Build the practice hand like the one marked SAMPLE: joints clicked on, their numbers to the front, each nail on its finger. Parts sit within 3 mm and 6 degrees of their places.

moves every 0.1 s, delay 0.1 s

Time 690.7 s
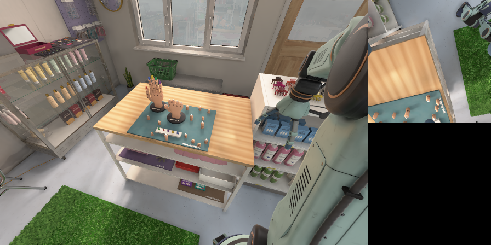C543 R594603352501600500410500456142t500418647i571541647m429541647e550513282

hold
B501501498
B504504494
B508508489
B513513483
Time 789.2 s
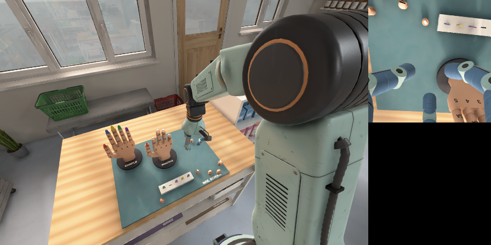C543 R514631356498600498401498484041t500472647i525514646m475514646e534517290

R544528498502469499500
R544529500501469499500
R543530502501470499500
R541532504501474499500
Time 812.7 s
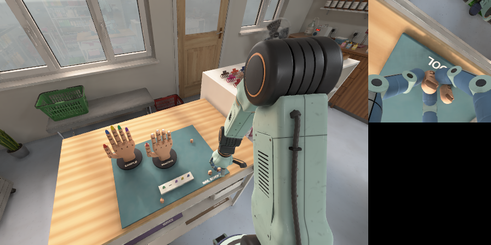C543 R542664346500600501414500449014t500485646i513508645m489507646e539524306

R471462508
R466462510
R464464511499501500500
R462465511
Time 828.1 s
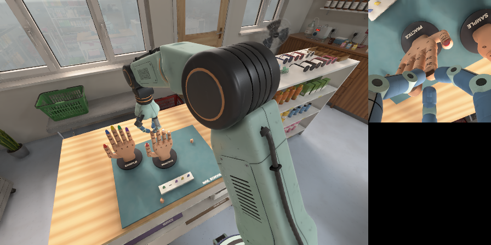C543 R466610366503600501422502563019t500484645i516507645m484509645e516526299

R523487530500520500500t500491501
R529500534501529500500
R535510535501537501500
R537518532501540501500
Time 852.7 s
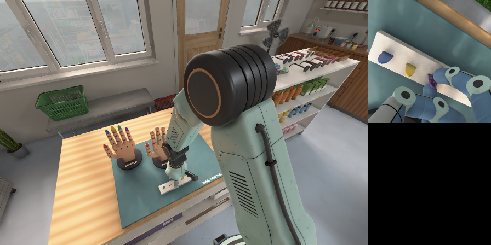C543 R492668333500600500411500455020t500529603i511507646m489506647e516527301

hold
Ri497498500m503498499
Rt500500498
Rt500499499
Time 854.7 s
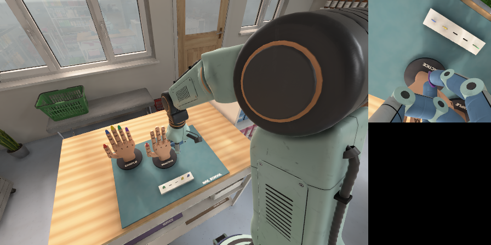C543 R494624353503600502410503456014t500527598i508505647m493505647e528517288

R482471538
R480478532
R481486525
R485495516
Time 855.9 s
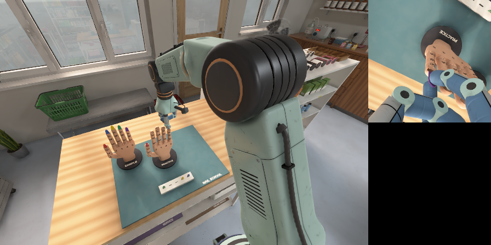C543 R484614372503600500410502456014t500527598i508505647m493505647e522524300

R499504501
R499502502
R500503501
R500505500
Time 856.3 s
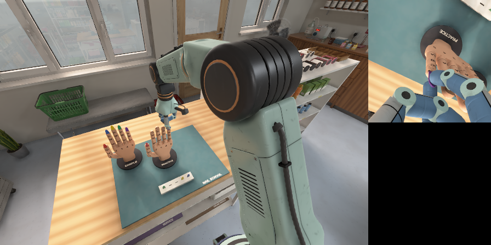C543 R484615373502600500410502456014t500527598i508505647m493505647e522525301

hold
hold
hold
R500502500
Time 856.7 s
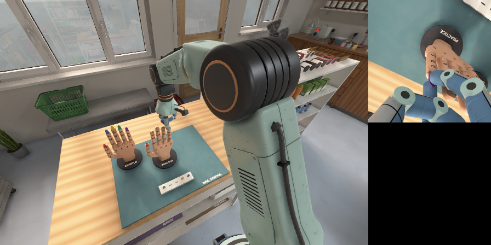C543 R484617373502600500410502456014t500527598i508505647m493505647e521525301

R500504500
hold
hold
R500501500
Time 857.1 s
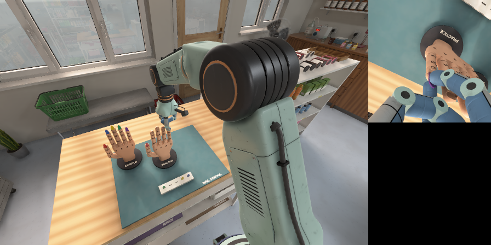C543 R484617373502600500410502456014t500527598i508505647m493505647e521525301

hold
Rt500500499i503501500m497501500
hold
Ri502502500m498502500
Ri502502500m498502500
Rt500500501i502502500m497501500
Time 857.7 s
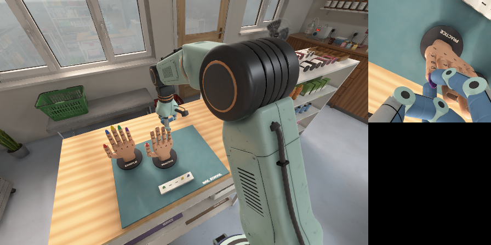C543 R484618373502600500410502456017t500527597i510506647m490506647e521525301

Ri503501500m497501500
Rt500501502i503501500m497501500
Rt500500501i503501500m497502500
Rt500499499
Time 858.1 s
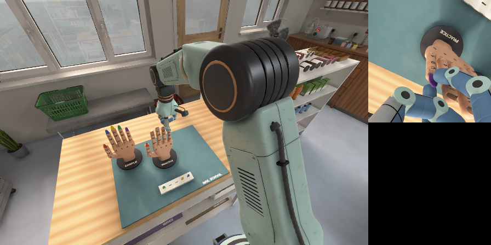C543 R484618373502600500410502456022t500527599i513507647m487508647e521525301

Rt500499500i502501500
Rt500499499i501501500
Rt500500498
Rt500500499
R500498500
R500490500t500501501
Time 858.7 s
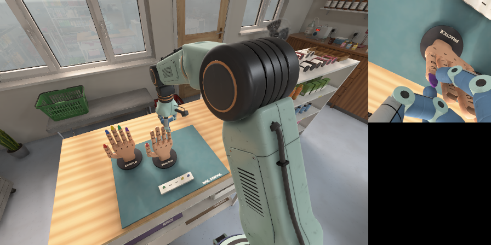C543 R484618373502600500410502456025t500526597i515509647m485509647e521525301

R501481498t500501501
R504479491t500501502
R507483482t500501502
R509496470t500501502
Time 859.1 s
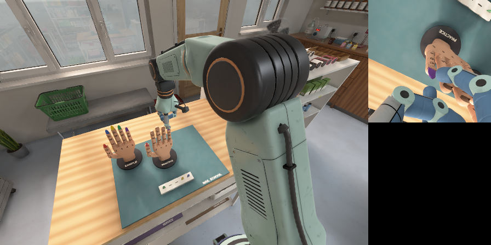C543 R485610370502600500410502456025t500528599i515509647m485509647e524521296

R508509460t500501503
R505520454
R501527453499500501500
R496532455
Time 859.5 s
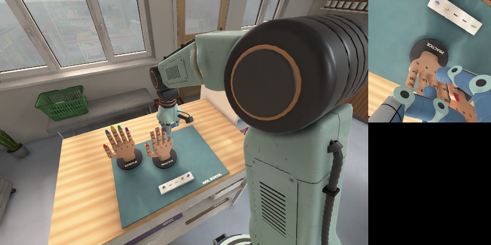C543 R487616353502600500410502456026t500529602i515509647m485509647e528515285

R493536459t500500499
R489540462500500501500
R487542465
R487545471t500500501
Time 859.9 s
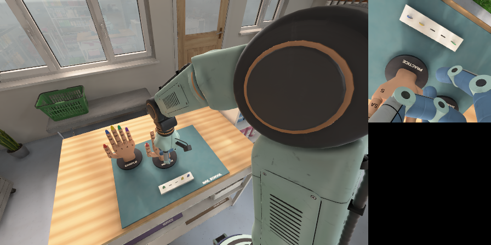C543 R483632335501600500410501456026t500529602i515509647m485509647e526515283

R487547478
R490544485
R494538491
R497528495t500500499
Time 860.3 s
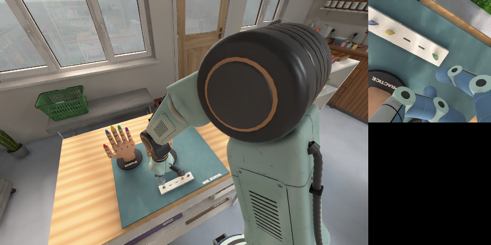C543 R479651326501600500410501455026t500529603i515509647m485509647e516521290

R499517499
R500508500
Rt500500501
hold
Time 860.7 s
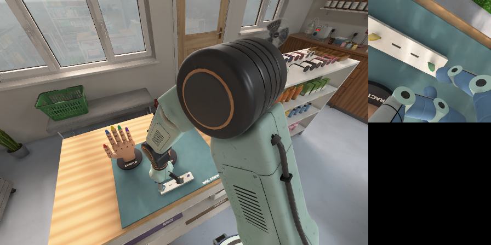C543 R478658325500600500411500455026t500529602i515509647m485509647e514523293

hold
R500510501
R500520501t500500499
R499522501
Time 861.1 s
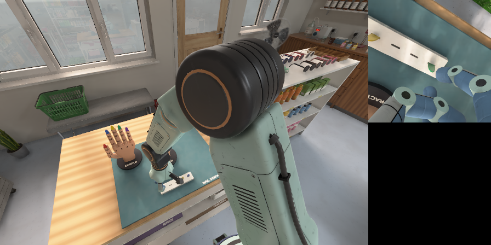C543 R478661326500600500411500455026t500529603i515509647m485509647e511526295

R499518500
R500511500
hold
hold
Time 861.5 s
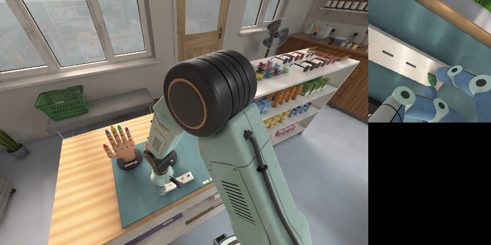C543 R478668326500600500410500455026t500529602i515509647m485509647e509528298

R500500500t500500501
Rt500499500i497498500m502498500
hold
Rm502498500
Ri497499500m503499500
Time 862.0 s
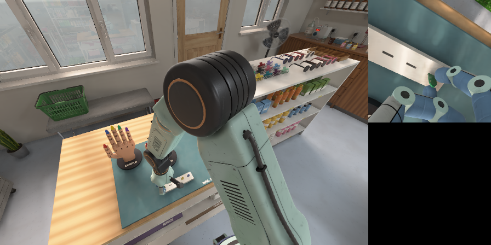C543 R478668326500600500411500455022t500528602i512507647m487507647e509528298

Ri497499500m503499500
Ri497498500m503499500
Rt500501500m503498500
Rt500500498i497498500
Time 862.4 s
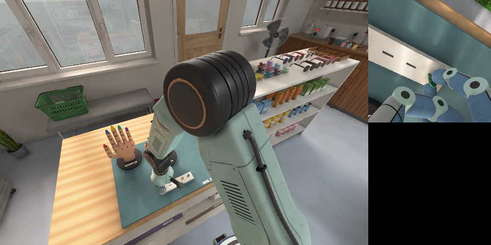C543 R478668326500600500411500455017t500528602i509505647m491506647e509528298

Rt500500499m503498500
hold
Rt500500499
Rt500500499i497499499m503499499
Ri496498498m504498498
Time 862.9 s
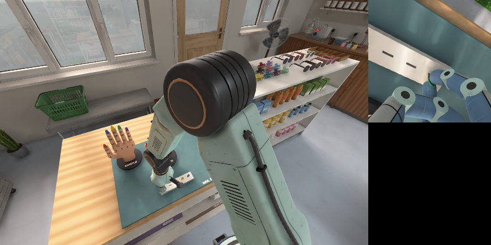C543 R478667326500600500411500455015t500528600i508504647m492504647e509528298

R500499500t500499500m505498498
R500496500i496499497m505498497
R500491500i495499498
R500483500t500499499i495500498m505500498
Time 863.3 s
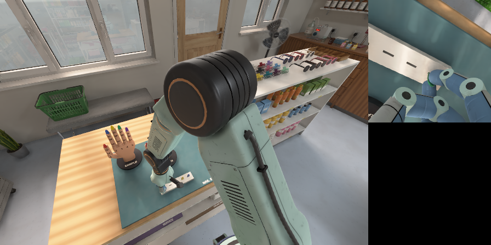C543 R478666326500600500411500455013t500527600i508503646m493503646e510527297

R501475500
R502466503
R505458507
R507454514
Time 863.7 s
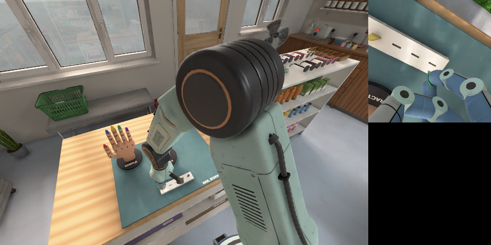C543 R479654327500600500410500455013t500526599i507504647m493504647e518520290

R509454519
R509456524501500499500
R509459528501500498500
R507460532
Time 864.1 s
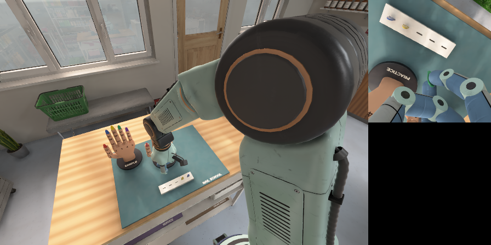C543 R482634336501600501411501455012t500526599i507504647m493504647e526516284

R504463534500500498500
R501464536501499498500
R497466537501499498500
R493468539501500498500
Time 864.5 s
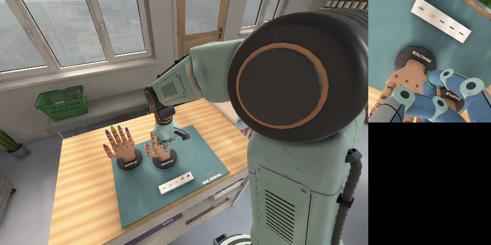C543 R484617351503600502411503455013t500526599i507504647m493504647e526517287

R490472538
R488479532
R488486525
R490495516
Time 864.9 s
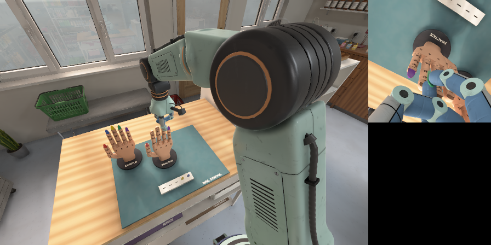C543 R480606365505600502411505455013t500526599i507504647m493504647e522521295

R494501508
R498503503
hold
hold
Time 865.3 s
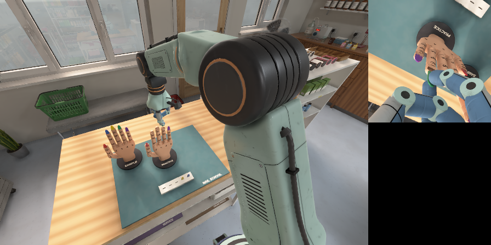C543 R478606369505600502411505455012t500526599i507504647m493504647e521523297

hold
R499503500500500501500
R499506500500501502500
R500506500
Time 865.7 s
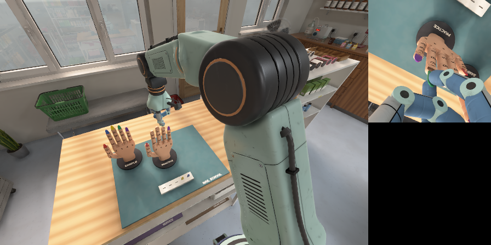C543 R478607369503600502410504456013t500526599i507504647m493504647e521523297

R501505500500500501500
R500504501
R499503502
R499504502
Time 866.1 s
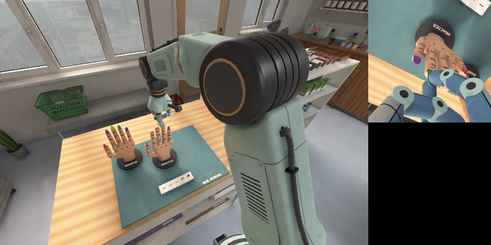C543 R478609369502600502410503456012t500526599i507504647m493504647e521523297

R500505500
hold
hold
hold
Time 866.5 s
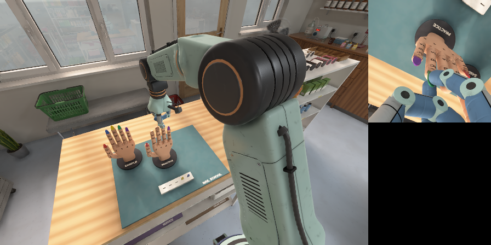C543 R478610369502600502410503456013t500526599i507504647m493504647e521523297

R500502500
R500504500
hold
R500501500
hold
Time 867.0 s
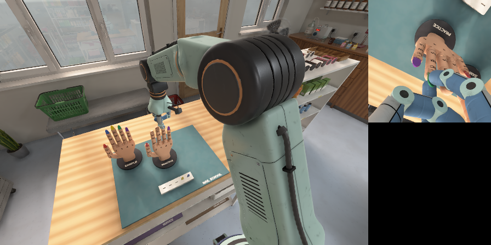C543 R478611369502600502410503456013t500526599i507504647m493504647e520523298

hold
Rt500501500i503501500m497501500
Rt500500498
Ri502502500m497502500
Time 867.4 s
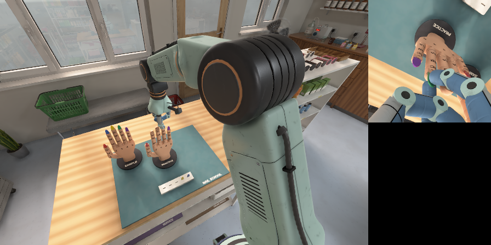C543 R478611369502600502410503456015t500527598i509504647m491504647e520523298

Ri502502500m498502500
Rt500500499i502502500m498502500
Ri502502500m498502500
Rt500500501i502502500m497502500
Ri503502500
Rt500501502i503502500m497502500
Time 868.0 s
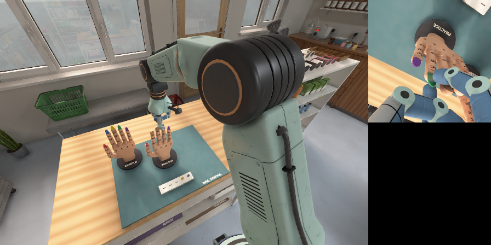C543 R478611369502600502410503456021t500526597i512507646m488507646e520523298

Rt500501502
Rt500501502
Rt500501502
R500499500t500501502
R501491500t500501502
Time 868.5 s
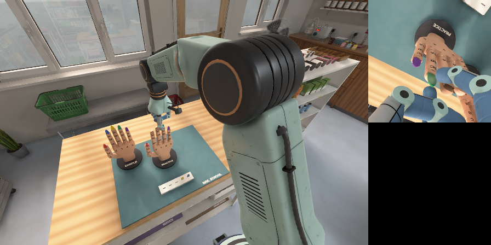C543 R478611369502600502410503456026t500528601i515509647m485509647e520523298

R502483498
R508485492t500500501
R515491484t500499500
R524501476
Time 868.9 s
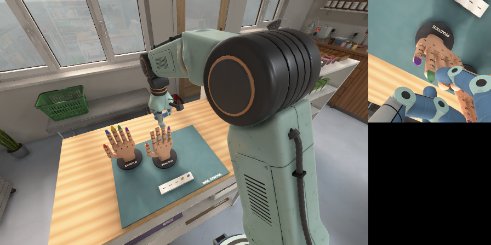C543 R481606366502600502410503456026t500528602i515509647m485509647e524520293

R531511470
R533521467499500500500t500501500
R532527467
R529534471499500501500
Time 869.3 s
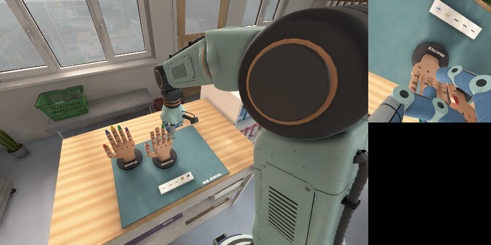C543 R495614352502600502410502456026t500529602i515509647m485509647e532514282

R525540475
R521545480t500499500
R516549484499500500500
R512552488
